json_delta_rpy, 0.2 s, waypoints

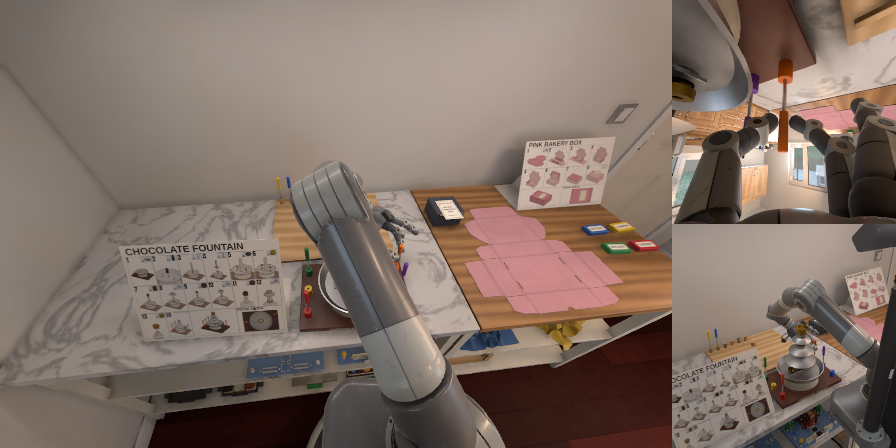R 551 -21 128, -33 -64 -69, 89 -47 0, 14, tips 0 -20 176, 30 96 176, 0 17 178, -30 95 176. Base. Camera 21 160 782, 70 3 -71, 4 -100 0

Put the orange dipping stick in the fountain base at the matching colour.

{"arm": {"position": {"x": 3.8, "y": 7.3, "z": 8.9}, "grip": 0.17, "thumb": {"thumb_x": 0.0, "thumb_y": -6.2, "thumb_z": 0.0}, "index": {"index_x": 0.0, "index_y": 17.0, "index_z": -10.0}, "middle": {"middle_x": 0.0, "middle_y": 6.8, "middle_z": 0.1}, "ring": {"ring_x": 0.0, "ring_y": 17.0, "ring_z": -9.0}}}
